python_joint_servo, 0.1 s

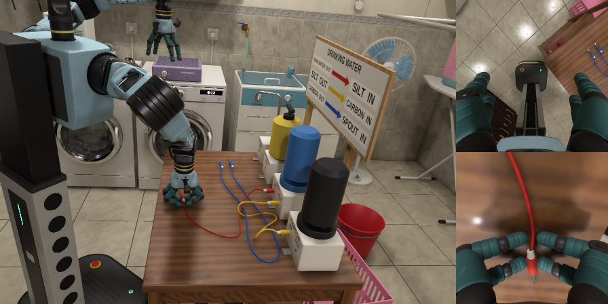R joints 71 121 -125 142 -129 53 72, 161 -384 -8, 0 0 -100, -75 66 0, 10, tips 19 -13 109, 19 13 109, -19 13 108, -19 -14 108. L joints 123 9 -96 73 -59 99 -26, 455 -6 373, 0 0 -100, 0 -100 0, 112, tips 19 66 131, 19 -66 131, -19 -66 131, -19 66 131. Torso joints 719. Base. Camera -528 -985 652, 75 49 -45, 58 -81 8
right.servo_j([1.240, 2.110, -2.174, 2.473, -2.250, 0.921, 1.261])
right.gripper.move(0.010)
right.move_thumb(0.019, -0.013, 0.109)
right.move_index(0.019, 0.013, 0.109)
right.move_middle(-0.019, 0.013, 0.108)
right.move_ring(-0.019, -0.014, 0.108)
left.servo_j([2.146, 0.163, -1.683, 1.276, -1.022, 1.722, -0.449])
left.gripper.move(0.112)
left.move_thumb(0.019, 0.066, 0.131)
left.move_index(0.019, -0.066, 0.131)
left.move_middle(-0.019, -0.066, 0.131)
left.move_ring(-0.019, 0.066, 0.131)
torso.move(0.719)
base.move(0.000, 0.000, 0.000)

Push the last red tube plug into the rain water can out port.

right.servo_j([1.241, 2.102, -2.182, 2.463, -2.252, 0.915, 1.263])
right.gripper.move(0.003)
right.move_thumb(0.019, -0.009, 0.110)
right.move_index(0.019, 0.009, 0.110)
right.move_middle(-0.019, 0.014, 0.109)
right.move_ring(-0.019, -0.015, 0.109)
left.servo_j([2.146, 0.160, -1.683, 1.272, -1.022, 1.724, -0.449])
